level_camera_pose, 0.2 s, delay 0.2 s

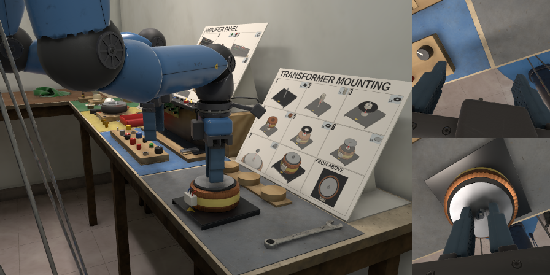R 15 270 727, 0 100 0, 20 0 -98, 21. L -137 236 956, 0 100 0, -8 0 -100, 90. Base. Camera 350, 0 26 97, 100 1 0
R504568432500600500520500402021 L466559489500600500492500400090 B500500500

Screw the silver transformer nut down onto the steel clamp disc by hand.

R504568432500600500520500402011
